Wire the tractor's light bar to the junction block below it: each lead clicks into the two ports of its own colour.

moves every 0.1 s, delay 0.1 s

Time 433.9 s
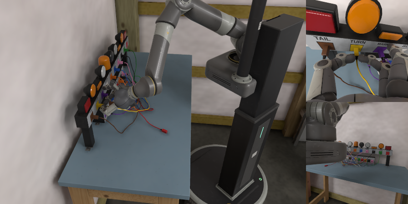C537 R440692495420555524519485597006t500484658i530594676m500512661r470598674e527589544

hold
hold
R496500502t500514492i500501500m500478486r500497502
R499499501t500508495i500511495m500487491r500507497
R500499501t500499499i500517491m500500497r500516491
R500499501t500494500i500522486m500508499r500521487
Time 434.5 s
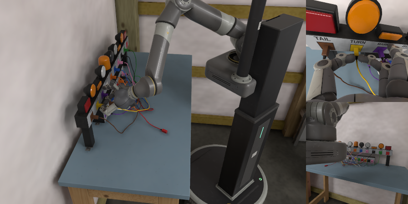C537 R441692495420555524519485597005t500483658i530600674m500512661r470602673e528589544

R504495500t500493501i500520486m500509500r500519487
R510490498500499500500t500493500i500515489m500509501r500513489
R517483496500495499500t500497500i500509493m500504501r500506494
R523478494500490498500m500501500e515475517
R525477489500483497500e518473525
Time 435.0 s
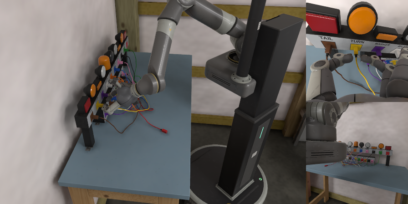C537 R446687493419555520514485598021t500477658i530624657m500521660r470623658e532581548

R525479482500476497500e520473529
R525481476500472498500e519477530
R524484475500471499500e517482531
R521487477500471499500e515488533
R519490480500470498500
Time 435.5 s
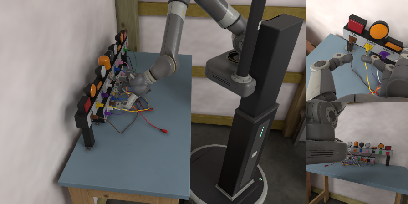C537 R460676481421558482467484593021t500477658i530625657m500521660r470624657e542569564

R518494484500470498500
R517497488499470499500
R517501494499469499500
R517505499500469499500
R519508504500470499500
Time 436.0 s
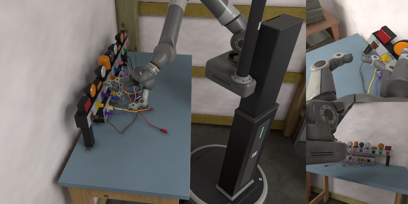C537 R470675474444560443422484560021t500477658i530625657m500521660r470624657e545573584

R522512507500470499500
R525517512500470499500
R527521516500470499500
R528527519500470499500
R529532520500471499500
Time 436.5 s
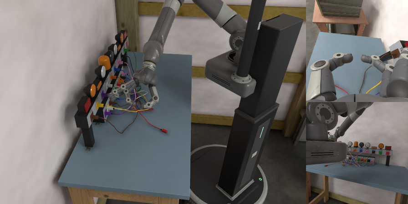C537 R485683479484562423402484508021t500477658i530625657m500521660r470624657e542589602

R527538521500472499500
R525541521501472500500
R522544521501474500500
R520547520501475499500
R517548519501477499500
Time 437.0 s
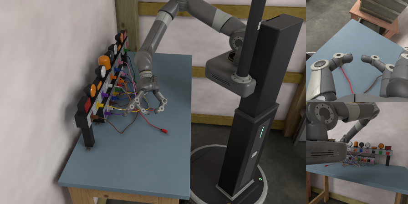C537 R500705490524562425411484458021t500477658i530625657m500521660r470624657e534609606

R514546518501479500500
R511536514501483500500
R508524509501489500500
R504512504501494500500
hold
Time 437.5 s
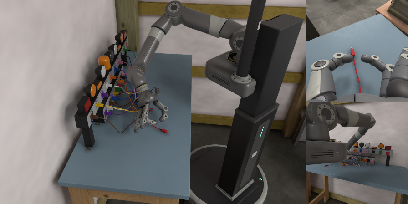C537 R507724498545562436428484433021t500477658i530625657m500521660r470624657e528621601

hold
R500500500
R501501500
R502505498501500501500
R504509495
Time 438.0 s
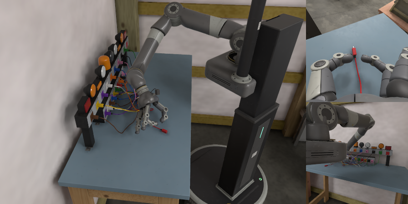C537 R507725498546563438429484432021t500477658i530625657m500521660r470624657e527621600

R505514494501499501500
R505517494
R504513495
R502508498
R501504500
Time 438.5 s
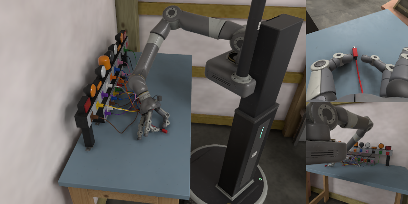C537 R509732495546564439429484431021t500477658i530625657m500521660r470624657e525625598

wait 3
R500500500
hold
hold
Rt500505500m500495500
hold
Rt500505500m500495500
